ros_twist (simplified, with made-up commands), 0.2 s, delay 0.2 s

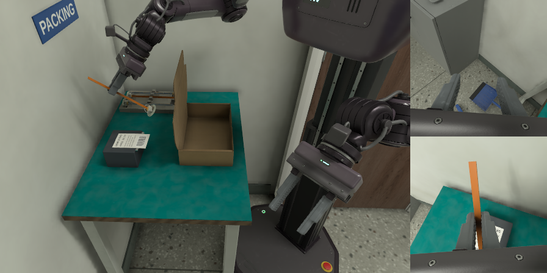R 463 -436 283, 65 -16 -75, -27 -96 -3, 8. L 405 168 278, 77 0 -64, 0 -100 0, 50. Base. Camera 689 295 685, -48 -61 -64, -78 62 -1

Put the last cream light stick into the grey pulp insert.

right_twist: {linear: {x: -0.118, y: -0.202, z: -0.100}, angular: {x: 0.02, y: 0.55, z: -0.38}}
right_gripper: {position: 0.000}
left_twist: {linear: {x: 0.000, y: 0.000, z: 0.000}, angular: {x: 0.00, y: 0.00, z: 0.00}}
left_gripper: {position: 0.050}
cmd_vel: {linear: {x: 0.000, y: 0.000}, angular: {z: 0.00}}
